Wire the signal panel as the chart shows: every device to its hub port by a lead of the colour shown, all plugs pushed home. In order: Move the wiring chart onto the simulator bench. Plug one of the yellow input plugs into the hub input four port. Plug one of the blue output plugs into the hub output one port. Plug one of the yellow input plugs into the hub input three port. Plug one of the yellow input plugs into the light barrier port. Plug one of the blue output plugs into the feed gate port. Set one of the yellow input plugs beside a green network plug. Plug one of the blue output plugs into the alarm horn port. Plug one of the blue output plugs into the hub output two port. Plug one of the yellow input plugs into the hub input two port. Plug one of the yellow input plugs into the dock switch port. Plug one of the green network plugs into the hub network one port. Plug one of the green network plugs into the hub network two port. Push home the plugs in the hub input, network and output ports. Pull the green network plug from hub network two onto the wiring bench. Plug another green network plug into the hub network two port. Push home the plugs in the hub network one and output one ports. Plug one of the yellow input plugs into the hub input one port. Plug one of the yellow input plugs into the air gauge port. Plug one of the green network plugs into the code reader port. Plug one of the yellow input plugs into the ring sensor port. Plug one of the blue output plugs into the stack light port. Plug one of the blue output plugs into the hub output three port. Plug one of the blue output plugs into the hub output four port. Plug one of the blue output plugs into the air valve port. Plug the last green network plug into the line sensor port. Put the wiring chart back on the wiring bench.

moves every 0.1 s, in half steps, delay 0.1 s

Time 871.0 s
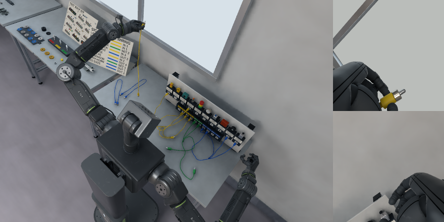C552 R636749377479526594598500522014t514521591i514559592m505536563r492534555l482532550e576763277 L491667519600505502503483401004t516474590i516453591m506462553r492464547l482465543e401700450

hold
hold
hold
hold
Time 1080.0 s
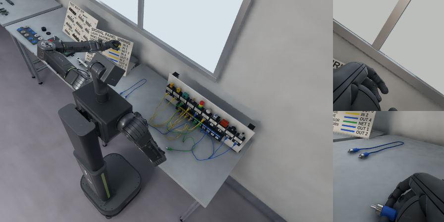C552 R475847491446581524534495594007t516523590i516549593m505537553r492534548l482534544e521801391 L448749577596526488488500401014t514479591i514442591m505463562r492467556l482467550e350719511

Rm500500502r500501501l500501501
Rt500505498i501494497m500500497r500500498l501501498
Rt500506498i501493497r500500498
Rt500505498i501494497m500500497r500500498l500500498
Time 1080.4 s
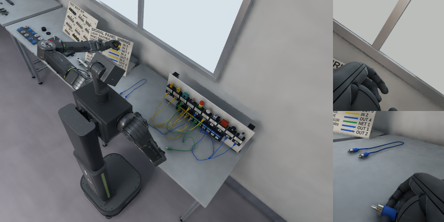C552 R475847491446581524534495594003t514525590i515547592m505536557r492534551l482534546e521801391 L448749577596526488488500401014t514479591i514442591m505463562r492467556l482467550e350719511

Ri501493497r500500498
Rt501505498
Rm500501499r499501499l500501499
hold
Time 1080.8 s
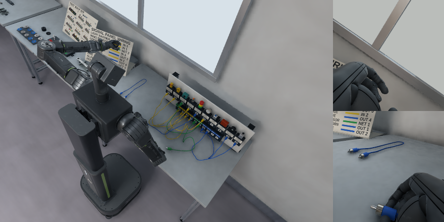C552 R475847491446581524534495594003t514525591i515547593m505537554r492534549l482534544e521801391 L448749577596526488488500401014t514479591i514442591m505463562r492467556l482467550e350719511

hold
R500482497
R503462497
R512428492500502500500e529484496
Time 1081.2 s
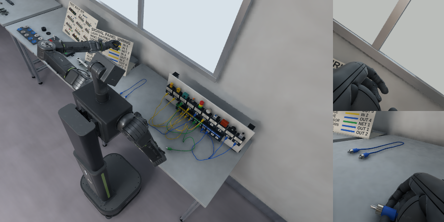C552 R475846491446581524534495594004t515525591i515547593m505537554r491535548l482535544e521801391 L448749577596526488488500401014t514479591i514442591m505463562r492467556l482467550e350719511

R521404487499506501500
R532402479493518504500t500506498r500501499
R543412473487530506500t501507497i502492495m500500499l500500499
R549426467482540510500t501508496i502491494
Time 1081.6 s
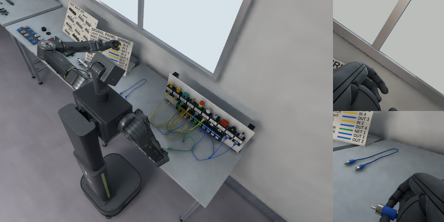C552 R479833490447581525538497592004t514525591i515546593m505538554r491536548l482535544e526799389 L448750577596526488488500401014t514479591i514442591m505463562r492467556l482467550e350718511

R553434466481544512500t501509496i502490494
R554438465481546512500t501510496i502489494r500500499
R557438465482548513500t501511495i502489493
R556440463481548515500e502496485
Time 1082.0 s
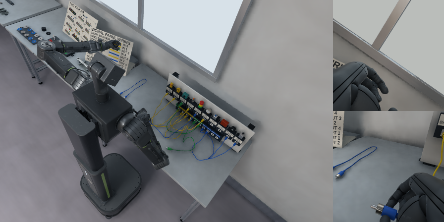C552 R486823485448581529557508581003t514526590i515546592m505537553r491536547l482535543e526798385 L448749577596526488488500401014t514479591i514442591m505463562r492467556l482467550e350718511

R557440462482548516500e505496488
R559444461483548518500e506494489
R559448458485548519500e530480489
R568454453485546519500e577444487
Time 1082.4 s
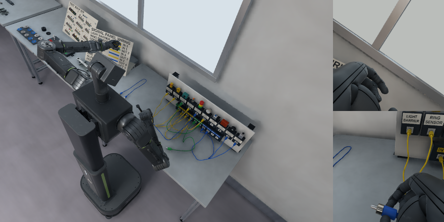C552 R495814480449579534574520564003t514526590i516546592m505537553r491536547l482535543e526797382 L448750577596526488488500401014t514479591i514442591m505463562r492467556l482467550e350719511

R575458446485546522500e609412480
R583464439486544523500e614394465
R589470434486544526500e598388447
R590472430487544528500e572392430
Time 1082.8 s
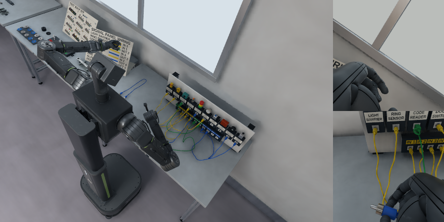C552 R506807472449576541584533543003t514526590i516546592m505537553r491536547l482535543e538788379 L448750577596526488488500401014t514479591i514442591m505463562r492467556l482467550e350719511

R592476429488544529500e550396418
R592476429491544529500e532396413
R590476430493544528500
R590476430496544528500t501507497i501492496
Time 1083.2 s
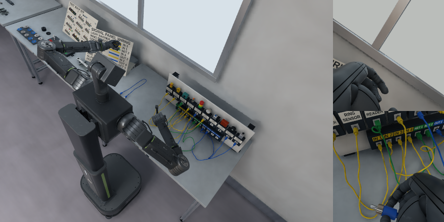C552 R520804462448571548585548521003t514526590i516546592m505537553r491536547l482535543e548772367 L448749577596526488488500401014t514479591i514442591m505463562r492467556l482467550e350718511

R590476430496544528500t501505498i501494497
R589478428497544530500
R589478428498544528500
R592482431500542527500
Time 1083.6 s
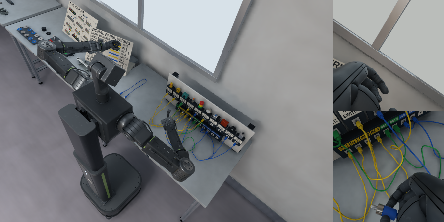C552 R533800452451564559579561500003t514526590i515547593m505537553r491536547l482535543e550753354 L448749577596526488488500401014t514479591i514442591m505463562r492467556l482467550e350718511

R596486433503540524500
R610496434502538517500
R621504434501534510500
R631514434498530504500
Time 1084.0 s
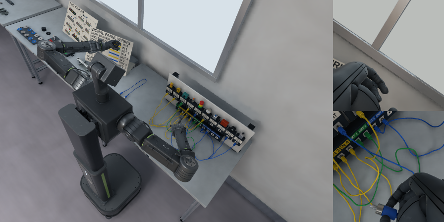C552 R548799442457558569570570485003t514526590i515547593m505537553r491536547l482535543e548731346 L448749577596526488488500401014t514479591i514442591m505463562r492467556l482467550e350719511

R634520434497528500500
R637522434497528500500r500500501
R637524437497528500500t501506497i502492495
R636532445497528500500t501507497i502491495
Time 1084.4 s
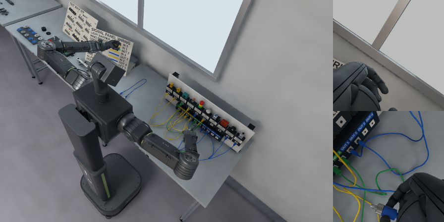C552 R569801433466558574565571474003t514526590i515547593m505537553r491536547l482535543e547721345 L448749577596526488488500401014t514479591i514442591m505463562r492467556l482467550e350719511

R633542459497530500500t501508496i502490494r500500499
R625558487497530500500t501509496i501489494
R614576513497530500500t502510496i502488493
R603588540497530500500t501510496
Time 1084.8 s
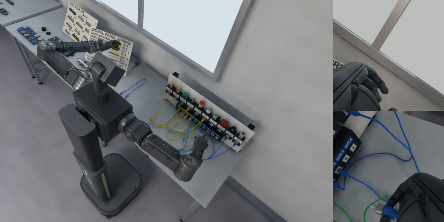C552 R590808428477558578561571464003t515526590i515546593m505537553r491536547l482535543e548728346 L448749577596526488488500401014t514479591i514442591m505463562r492467556l482467550e350718511

R593598556497530500500
R587600570497530500500e512662597
R581596575497528500500
R568578573497522500500
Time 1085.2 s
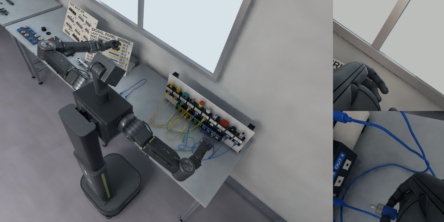C552 R605822435488559580554571455003t514526590i515546593m505537553r491536547l482535543e550754354 L448749577596526488488500401014t514479591i514442591m505463562r492467556l482467550e350718511

R555560564
R545542556
R538532552
R533524546
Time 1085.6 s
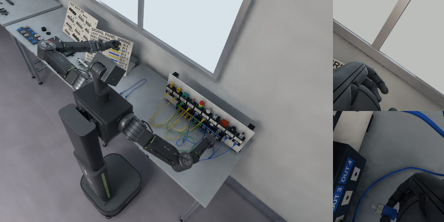C552 R615832444494559580550571451003t514526590i515546592m505537553r491536547l482535543e551767370 L448749577596526488488500401014t514479591i514442591m505463562r492467556l482467550e350718511

R526518538
R516510526499500499500
hold
Rt501509496i502490494
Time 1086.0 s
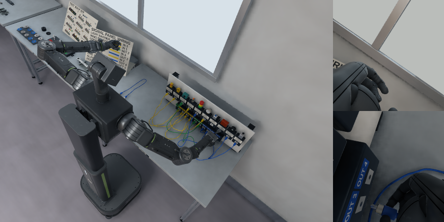C552 R619835450494560580550571451003t514526590i515546592m505537553r491536547l482535543e552771380 L448749577596526488488500401014t514479591i514442591m505463562r492467556l482467550e350718511

Rt501506498i502493496r500501500
Rt501505498i501494497
hold
hold
